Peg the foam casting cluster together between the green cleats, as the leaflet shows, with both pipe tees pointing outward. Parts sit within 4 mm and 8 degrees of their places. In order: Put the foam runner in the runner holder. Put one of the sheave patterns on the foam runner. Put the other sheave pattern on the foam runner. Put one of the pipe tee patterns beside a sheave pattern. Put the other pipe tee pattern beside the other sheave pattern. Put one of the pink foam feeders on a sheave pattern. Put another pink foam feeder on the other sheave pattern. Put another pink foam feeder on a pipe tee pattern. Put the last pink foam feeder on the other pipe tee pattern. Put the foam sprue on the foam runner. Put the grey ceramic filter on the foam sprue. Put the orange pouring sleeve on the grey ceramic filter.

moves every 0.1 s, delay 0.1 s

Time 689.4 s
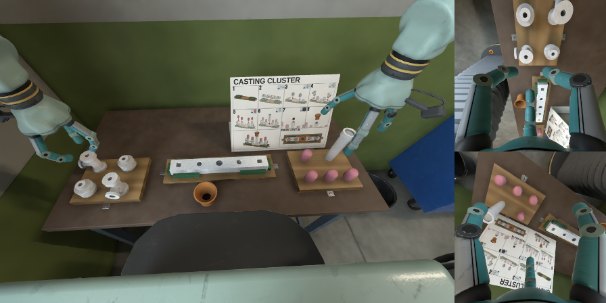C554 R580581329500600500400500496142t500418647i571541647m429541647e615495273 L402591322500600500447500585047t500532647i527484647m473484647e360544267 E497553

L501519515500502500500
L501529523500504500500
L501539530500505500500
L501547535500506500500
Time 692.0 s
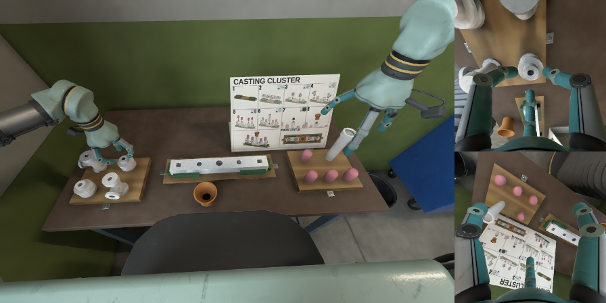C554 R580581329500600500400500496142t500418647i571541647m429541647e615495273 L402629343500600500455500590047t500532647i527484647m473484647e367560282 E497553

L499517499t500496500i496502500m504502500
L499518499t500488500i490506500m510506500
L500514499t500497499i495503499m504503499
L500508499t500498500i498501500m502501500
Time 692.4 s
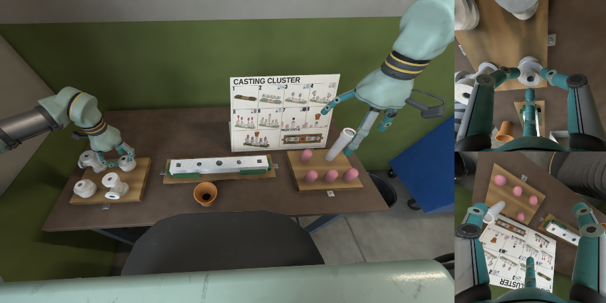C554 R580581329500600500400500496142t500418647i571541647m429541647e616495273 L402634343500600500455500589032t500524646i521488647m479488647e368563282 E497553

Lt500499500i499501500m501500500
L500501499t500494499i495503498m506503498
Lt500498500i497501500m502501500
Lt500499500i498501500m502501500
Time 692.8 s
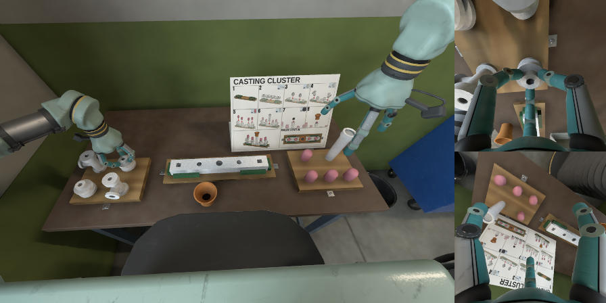C554 R580581329500600500400500496142t500418647i571541647m429541647e615495273 L402635343500600500455500590029t500523646i519489646m481489646e368563283 E497553

Lt500497499i495503499m505503499
Li495503498m505503498
Lt500496499i495503498m506503498
L500498499t500496499m505503498
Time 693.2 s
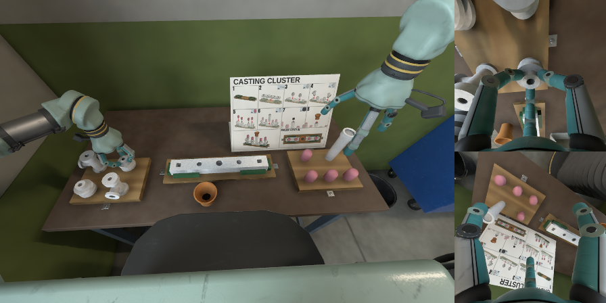C554 R580581329500600500400500496142t500418647i571541647m429541647e615495273 L402635343500600500455500590027t500522646i518490646m481489646e368563283 E497553

L500492499
L501484499
L506472499
L514463499
L532461499
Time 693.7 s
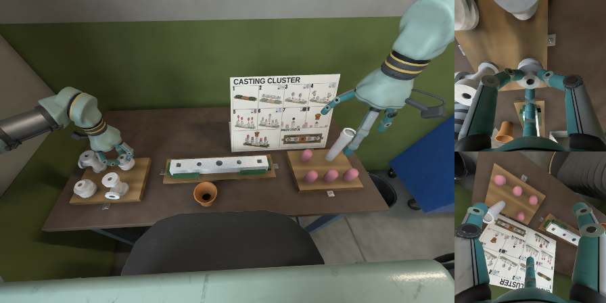C554 R580581329500600500400500496142t500418647i571541647m429541647e616495273 L403630343500600500455500589027t500522646i518490646m481489646e368560283 E497553

L550465499
L565474500
L573482500
L576489500
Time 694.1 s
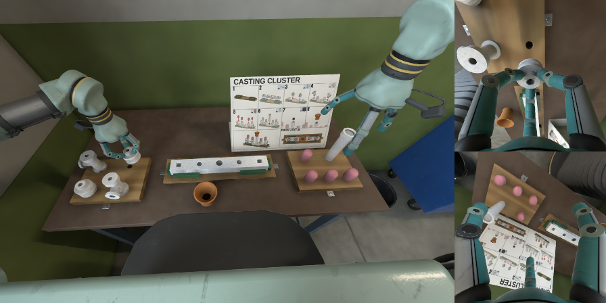C554 R580581329500600500400500496142t500418647i571541647m429541647e616495273 L418621344500600500455500590026t500522646i518490646m482489646e373558291 E497553

L577493499
L577495499
L578495498
L578495499
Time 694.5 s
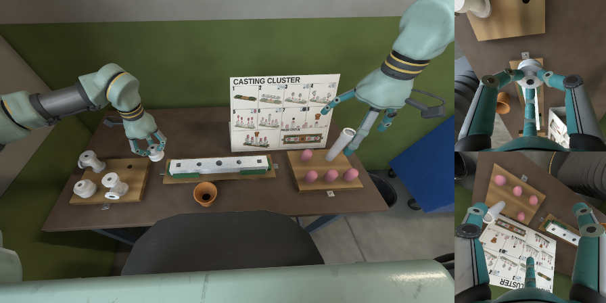C554 R580581329500600500400500496142t500418647i571541647m429541647e615495273 L441619344500600500455500590026t500522646i518490646m482489646e386559304 E497553

L578495499
L578496500
L578496499
L577496499t500498499i497501499m502502499
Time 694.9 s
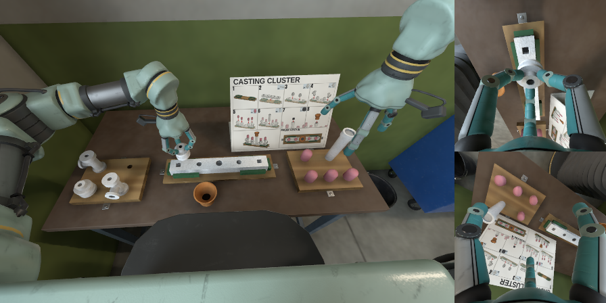C554 R580581329500600500400500496142t500418647i571541647m429541647e615495273 L466617344500600500455500590026t500521646i518490646m482489646e404559316 E497553

L577496499
L577497499
L576499499
L572504499
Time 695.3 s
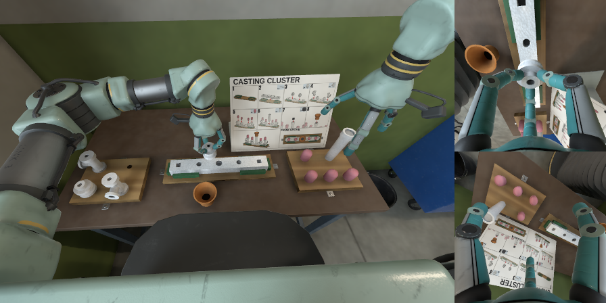C554 R580581329500600500400500496142t500418647i571541647m429541647e615495273 L490617343500600500455500590026t500522646i518490646m481490646e425560323 E497553

L564508499
L546511498
L528511498
L513509498
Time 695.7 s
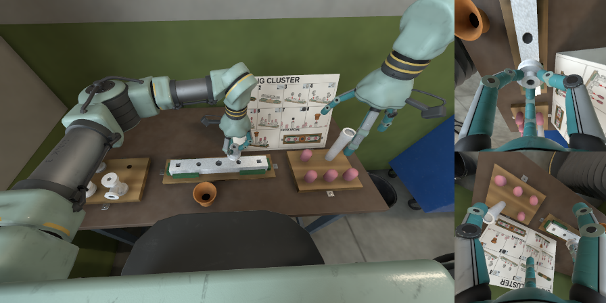C554 R580581329500600500400500496142t500418647i571541647m429541647e614495273 L508619343500600500455500590026t500522646i518490646m481490646e441562325 E497553

L505506499
hold
L501501499
hold
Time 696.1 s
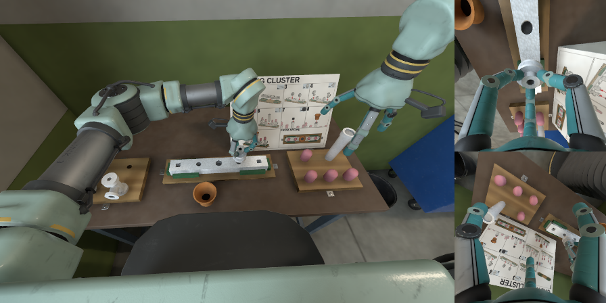C554 R580581329500600500400500496142t500418647i571541647m429541647e615495273 L511622343500600500455500590026t500522646i518490646m481490646e443563325 E497553

hold
hold
Li498502499m503501499
L498499499
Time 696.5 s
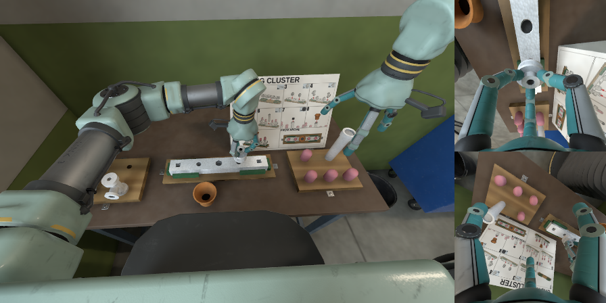C554 R580581329500600500400500496142t500418647i571541647m429541647e615495273 L511622343500600500455500590026t500522646i518490646m481490646e443563325 E497553

hold
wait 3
L498499499
hold
hold
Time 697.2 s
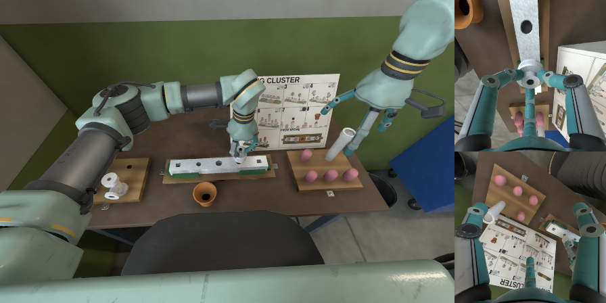C554 R580581329500600500400500496142t500418647i571541647m429541647e615495273 L511622343500600500455500590026t500522646i518490646m482489646e443563325 E497553

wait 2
L498500498
L498502499
L498504499
L498506499
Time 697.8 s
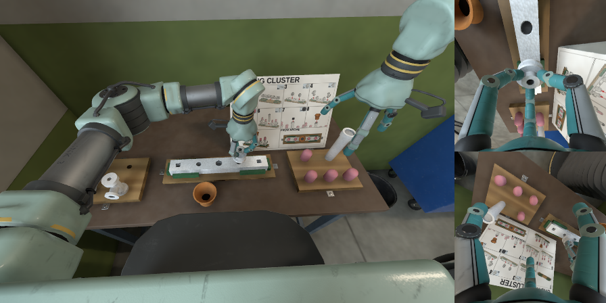C554 R580581329500600500400500496142t500418647i571541647m429541647e615495273 L511623343500600500455500590026t500522646i518490646m482489646e443564324 E497553

L498506499
L498507499
L498506499
L498507499
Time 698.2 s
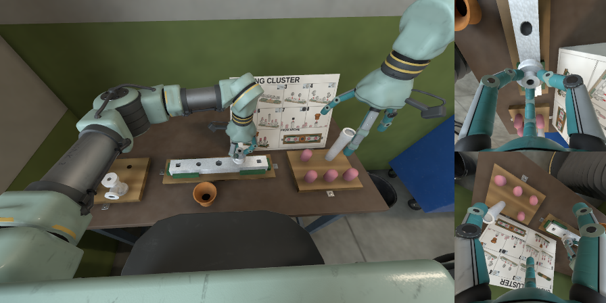C554 R580581329500600500400500496142t500418647i571541647m429541647e615495273 L511625344500600500455500590026t500522646i518490646m482489646e442565324 E497553

L499507498
L499507498
L499507498
L499506499
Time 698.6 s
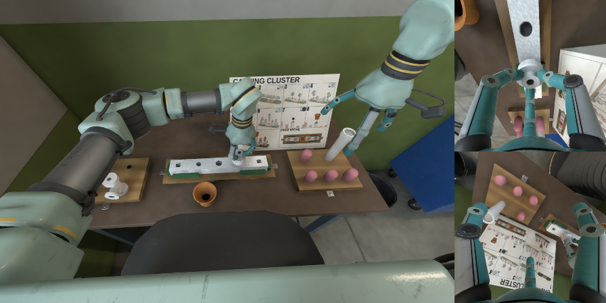C554 R580581329500600500400500496142t500418647i571541647m429541647e615495273 L510628343500600500455500589026t500522646i518490646m482489646e442567324 E497553

L499506499
Li497501499m502502499
hold
L499499499
